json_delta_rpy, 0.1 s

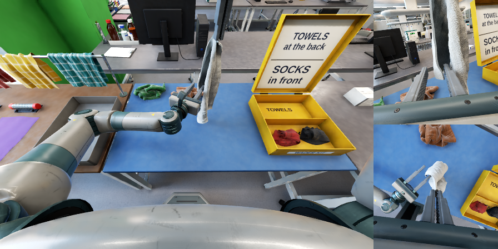R 616 -108 487, 0 0 -100, 26 -97 0, 5. L 631 -53 265, 90 -43 -9, -43 -90 0, 40. Base. Head 0 54. Camera 129 0 654, 58 0 -82, 0 -100 0

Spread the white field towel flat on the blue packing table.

{"right": {"grip": 0.03}}
